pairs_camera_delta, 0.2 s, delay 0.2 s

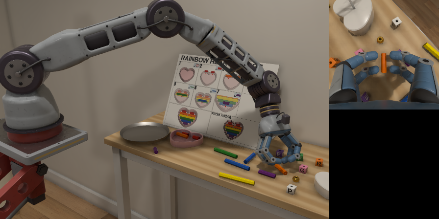R 352 165 1028, 16 96 -22, -97 11 -23, 22, tips 18 -19 131, 18 19 131, -18 19 131, -18 -19 131. Base. Camera 535, -3 -94 -33

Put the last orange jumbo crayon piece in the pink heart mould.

position x=+2 y=+12 z=+4 rotation rx=+0.0 ry=+0.0 rz=-0.1 thumb thumb_x=+0 thumb_y=+0 thumb_z=+0 index index_x=+0 index_y=+0 index_z=+0 middle middle_x=+0 middle_y=+1 middle_z=+0 ring ring_x=+0 ring_y=+0 ring_z=+0 | base forward=+0 left=+0 turn_left=+0.0
